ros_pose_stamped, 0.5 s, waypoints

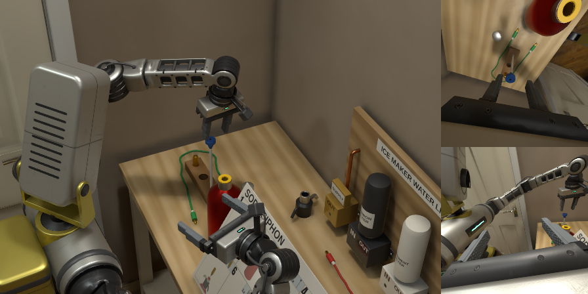R 311 -107 383, -26 96 -7, 97 26 0, 110. L 520 262 264, -5 20 -98, -100 -8 3, 48. Base. Camera -150 -1076 1450, 35 69 -64, 89 -46 -1
right_pose: {position: {x: 0.3110, y: -0.1068, z: 0.3830}, orientation: {x: -0.444, y: -0.581, z: -0.416, w: 0.541}}
right_gripper: {position: 0.1100}
left_pose: {position: {x: 0.5204, y: 0.2615, z: 0.2636}, orientation: {x: -0.731, y: 0.674, z: 0.085, w: 0.057}}
left_gripper: {position: 0.0483}
base: {forward: 0.0000, left: 0.0000, turn_left: 0.000}

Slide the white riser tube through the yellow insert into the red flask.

right_pose: {position: {x: 0.3110, y: -0.1068, z: 0.3828}, orientation: {x: -0.444, y: -0.581, z: -0.416, w: 0.541}}
left_pose: {position: {x: 0.5219, y: 0.2868, z: 0.2546}, orientation: {x: -0.742, y: 0.654, z: 0.113, w: 0.098}}
